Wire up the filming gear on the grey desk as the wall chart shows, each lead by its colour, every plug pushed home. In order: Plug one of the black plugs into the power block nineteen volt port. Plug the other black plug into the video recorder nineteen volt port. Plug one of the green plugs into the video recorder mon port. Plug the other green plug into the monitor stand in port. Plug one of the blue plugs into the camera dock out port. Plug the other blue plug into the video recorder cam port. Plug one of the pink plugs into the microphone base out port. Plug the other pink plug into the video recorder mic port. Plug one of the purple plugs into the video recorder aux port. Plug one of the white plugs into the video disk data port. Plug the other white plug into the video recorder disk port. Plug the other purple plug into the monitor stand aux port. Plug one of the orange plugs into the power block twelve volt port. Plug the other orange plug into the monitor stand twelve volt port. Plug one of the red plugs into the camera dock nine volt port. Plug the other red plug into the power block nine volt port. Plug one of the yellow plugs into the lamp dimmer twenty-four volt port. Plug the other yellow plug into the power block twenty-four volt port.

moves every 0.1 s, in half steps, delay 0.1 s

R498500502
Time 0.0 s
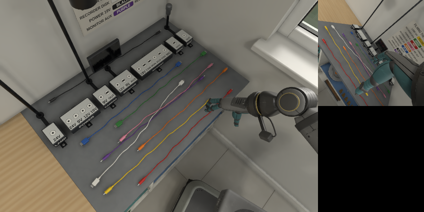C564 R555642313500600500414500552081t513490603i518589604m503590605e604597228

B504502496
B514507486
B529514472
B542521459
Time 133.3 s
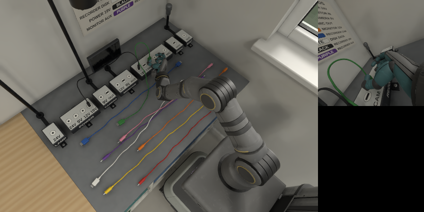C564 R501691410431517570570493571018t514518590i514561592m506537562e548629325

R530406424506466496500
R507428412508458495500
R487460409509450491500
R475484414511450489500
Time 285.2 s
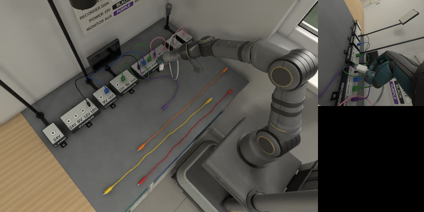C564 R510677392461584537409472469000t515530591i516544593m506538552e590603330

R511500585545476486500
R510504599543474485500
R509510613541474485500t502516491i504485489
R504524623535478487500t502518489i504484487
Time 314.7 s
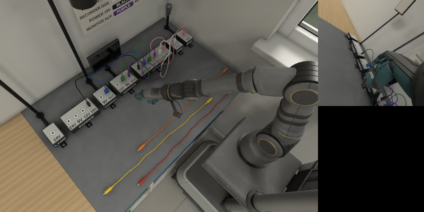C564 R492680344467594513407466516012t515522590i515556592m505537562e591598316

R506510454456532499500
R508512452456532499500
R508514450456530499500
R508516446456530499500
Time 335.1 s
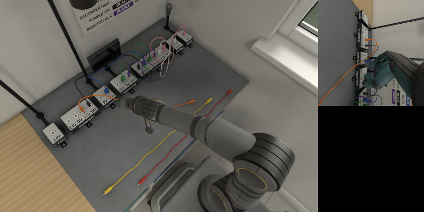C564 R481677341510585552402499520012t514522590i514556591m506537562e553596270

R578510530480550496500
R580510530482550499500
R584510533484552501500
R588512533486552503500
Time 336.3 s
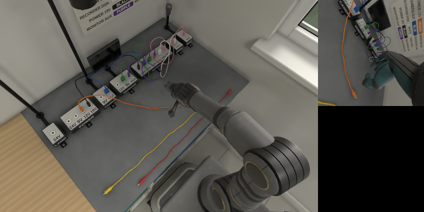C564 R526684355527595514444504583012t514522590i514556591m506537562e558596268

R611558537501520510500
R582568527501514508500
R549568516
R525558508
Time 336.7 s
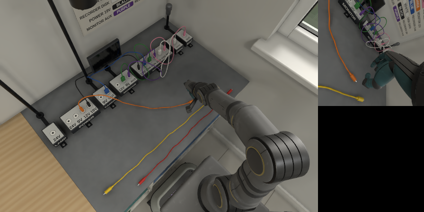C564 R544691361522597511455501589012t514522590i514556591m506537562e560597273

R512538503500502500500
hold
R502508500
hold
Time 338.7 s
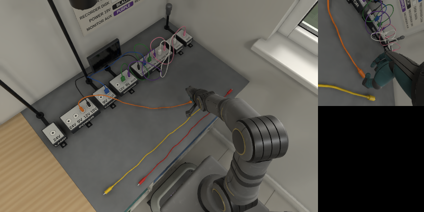C564 R546705361522597509460500592012t514522590i514556591m506537562e554600283

R500542502
R500530500e478514520
R502518500e485510511
hold
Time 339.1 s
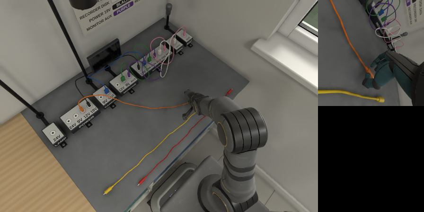C564 R546713362524597509463500593012t514522590i514556591m506537562e548603288

R500504500
hold
hold
hold
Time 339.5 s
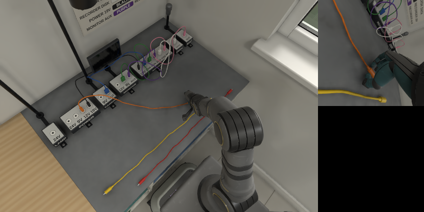C564 R547714362524597510463500593012t514522590i514556591m506537562e547604289

Rt500505500i500495500
hold
hold
Ri500495500
Ri500495500
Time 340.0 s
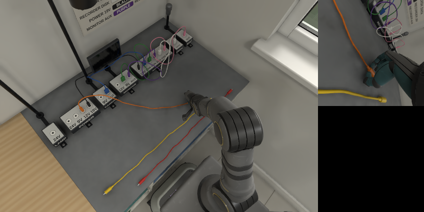C564 R547714362524597510463500593005t514526590i515552591m506537562e547604289

Rt500501500
Rt500498500i500499500
Rt500501499i500498499m500500499
Rt501502498i501497498m500500497
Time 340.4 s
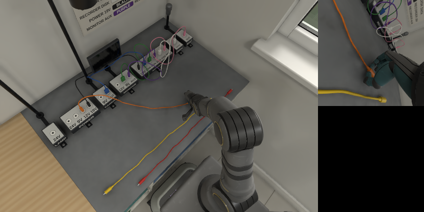C564 R546714362524597510463500593004t514526591i515549592m506537562e547604289

Rt501504498i501496498
R500496500t501504499m500500497
R500490500m500500497
R500480500
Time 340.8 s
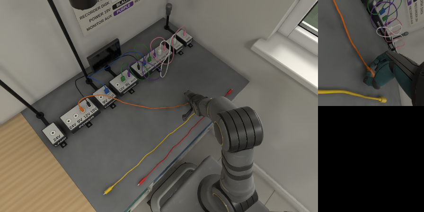C564 R547714362524597510463500593003t515527590i516548591m506537559e547604289

R500468502t500504499m500500497
R500446502i500496499
R500420502
R498406500m500500498
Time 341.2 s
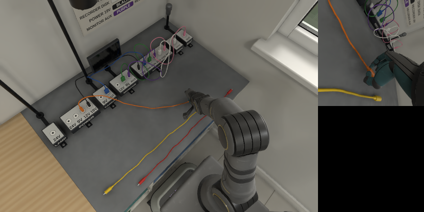C564 R547709362524597510463500593002t515527590i515548592m506537556e549602286

R500408500
R500426500
R500448500
R500468500
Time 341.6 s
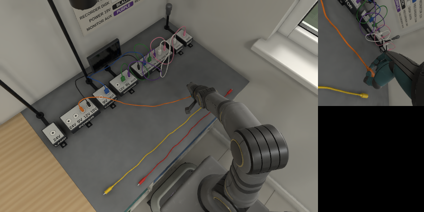C564 R547696362524597510463500593002t515527590i515548592m506537554e553598276

hold
hold
R500498502
hold
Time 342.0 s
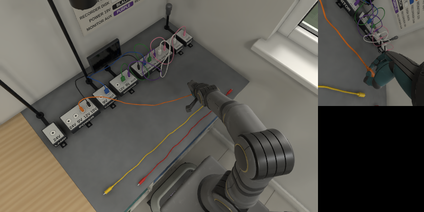C564 R546693362524597510463500593002t515527590i515548592m506537554e554597274

hold
R490484503500502502500t501509496i502491495m500500501
R480468504500502506500t502517490i503485489
R459450505501506514500t503523485i505480483
R445440506502512524500m500501499
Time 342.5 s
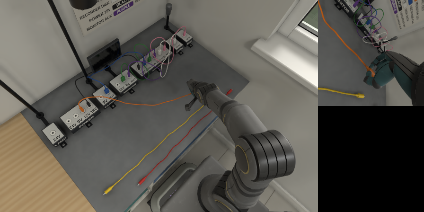C564 R545690362523597509464499593001t515528590i516547592m506537555e554597273

R431442507503516536500t504522486i505479483
R423450508503520542500m500501498
R423464508504524546500
R425476508504524548500
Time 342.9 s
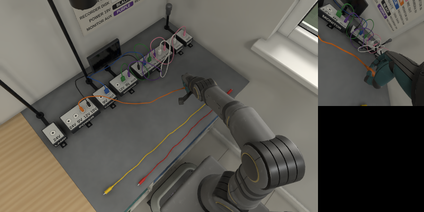C564 R535682363506599510472492596001t514529590i515547592m506538553e557596270

R431484507504526548500
R437490507504528548500
R441494505504528546500
R446498504506530547500
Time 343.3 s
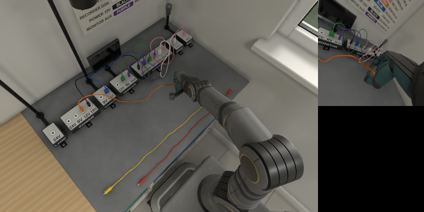C564 R523680365483598513489485598001t515529590i515547592m506538553e556596270

R450500504506530547500
R452502502507532545500
R452502502507532545500
R452502502507532543500
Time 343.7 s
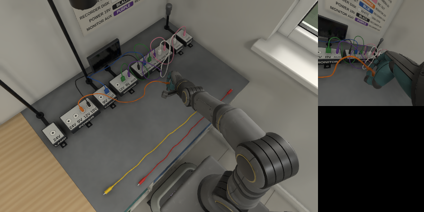C564 R515679365463591521509481598001t515529590i515547592m506538553e554596271

R454502502507532543500
R452502502507534543500
R452502502509534543500
R452504502509536541500
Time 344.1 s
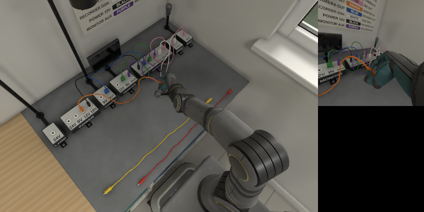C564 R507679366448580531529482594001t515529590i515547592m506538553e551597272

R452504502511536541500
R450504502511536539500
R446502502513536539500
R444502502513538539500
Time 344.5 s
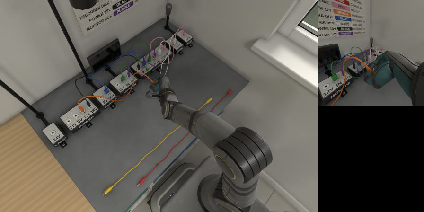C564 R500679367440566546550485586001t515529590i515547592m506538553e545599274

R438502501513538539500
R434504503515538537500
R425504504515538537500
R417504504517538535500
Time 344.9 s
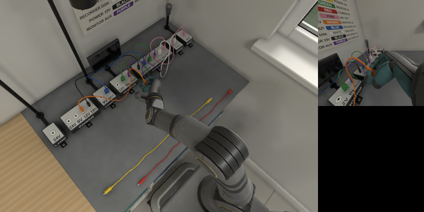C564 R490679368439549562568491573001t515529590i515547592m506538553e535603276

R403506506519538536500
R389512509519536534500
R378528516518532529500
R378544522514524523500
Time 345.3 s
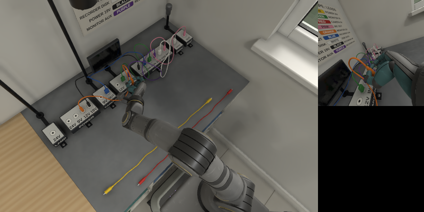C564 R476679370445532578581498558001t515529590i515547592m506538553e523612278

R398560526509516515500
R424568528
R452562524
R470550520
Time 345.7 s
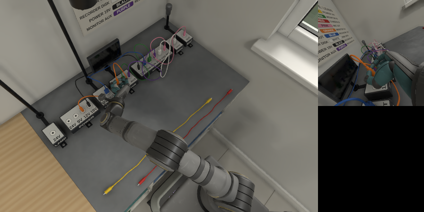C564 R460688374451524584587502550001t515529590i515547592m506538553e510628283

R485530513
hold
hold
hold
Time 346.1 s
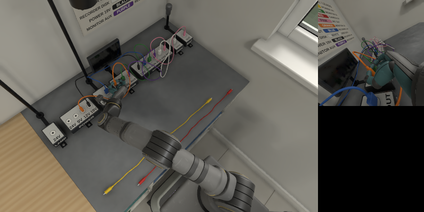C564 R458693376451523584587502550001t515529590i515547592m506538553e507636285

hold
hold
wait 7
R504506506508500505500
R505514512515500509500
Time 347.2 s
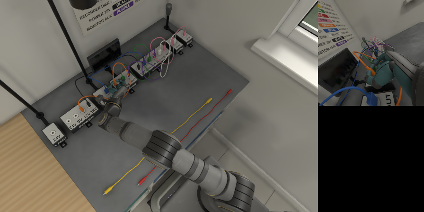C564 R458693376451523584586502550001t515529590i515547592m506538553e507636285

R505522518521500514500t503522487i506479482
R505524518523500514500
R505520518517500511500
R505516516
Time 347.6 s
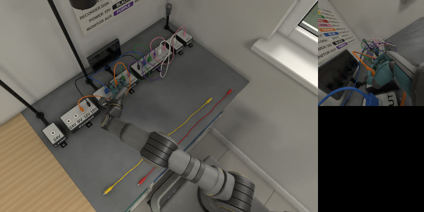C564 R458695378450512586586502550001t515529590i515547592m506538553e505641286

R503512514
R505510512
R503508510
R503508508
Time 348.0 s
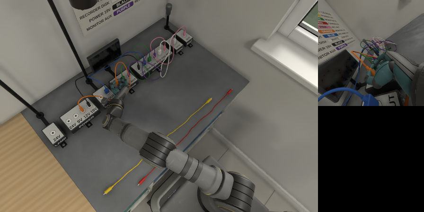C564 R459697380449508586586503551001t515529590i515547592m506538553e505645287

R502508504
R500510502
R500512500
R500512500
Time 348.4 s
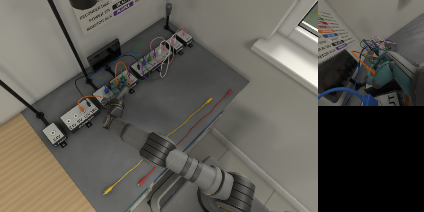C564 R459698381450508586586502550001t515529590i515547592m506538553e505646287

R500512500
hold
hold
hold
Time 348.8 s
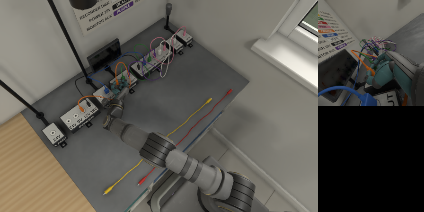C564 R459698380450508586586502550001t515529590i515547592m506538553e505647287

hold
R498512502494498498500
R498518500490498495500
R496522500487498493500
R496526500487498493500
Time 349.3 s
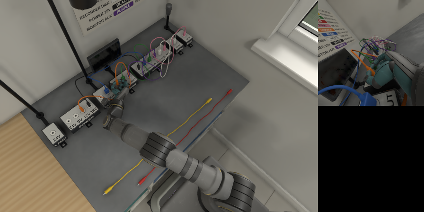C564 R459699380449510586586502551001t516529590i515547592m506538553e505647288

R496524500488498495500
hold
Ri506478481
hold
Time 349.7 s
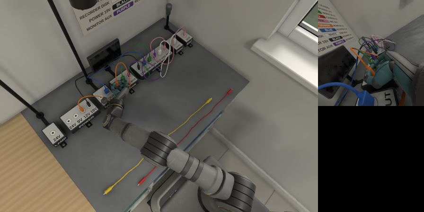C564 R459700380449515585586502551001t516529590i515547592m506538553e505646288

hold
R498506500t500511495i502487492
R500498500t499500500i500499500
R500492500t500499500i499501500
R500488502t500498500i499502500
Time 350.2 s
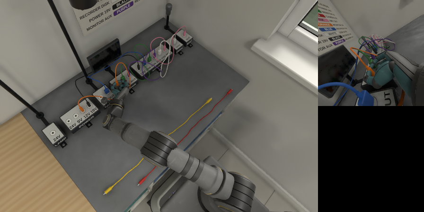C564 R459700380449516585586503551002t516528590i516548592m506538553e505645288

R500480502t500498500i499502500
R500474502
Ri500501500
Ri500501499
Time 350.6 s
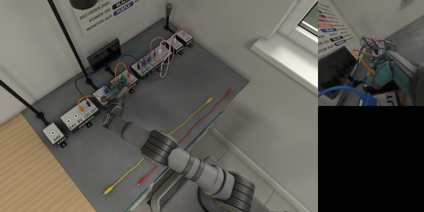C564 R458698380449516584586503551006t516526590i515550592m506538553e506643288

R502494502t500501500i500502500m500499503
Ri500502500m500498506
Rt499501500m500498506
Rm500500506
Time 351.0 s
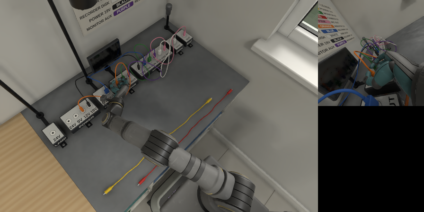C564 R458697380449516584586503551005t516526590i515552592m506536557e506642287

hold
Rm500501503
hold
hold
R509494485t499495500i499504499
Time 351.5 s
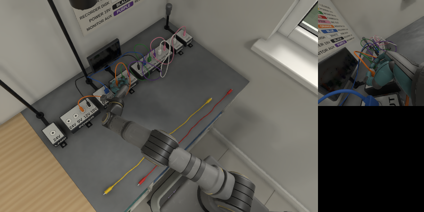C564 R458696380449516584586503551005t515527590i515552592m506537562e506642287

R520486470
R534472449t500496500
R545456433i500502500
R556434424
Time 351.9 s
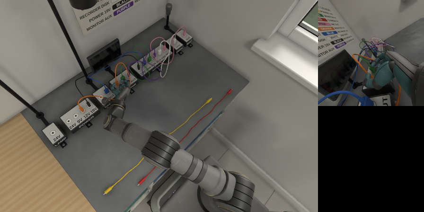C564 R461694376449516584586503551012t514522590i514556591m506537562e507638285

R568416423498500496500
R589412435499492486500
R612424455498486474500
R628448476497478466500
